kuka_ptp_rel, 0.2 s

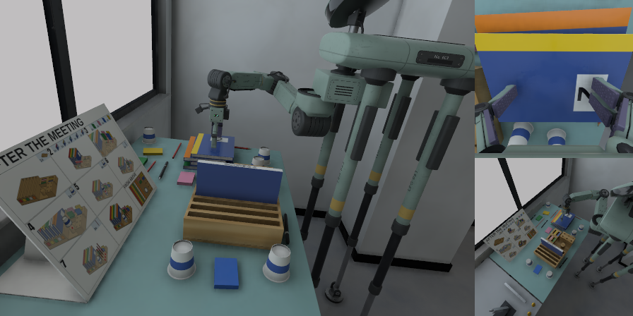R joints 77 99 -77 130 -74 94 52, 572 -64 857, 0 0 -100, 5 -100 0, 114. Torso joints 586. Base. Camera 460 983 1269, 1 -91 -41, -99 -6 10

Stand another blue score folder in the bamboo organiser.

PTP_REL {A1 -0.07, A2 -0.44, A3 -1.07, A4 0.31, A5 -1.00, A6 -0.56, A7 0.14}
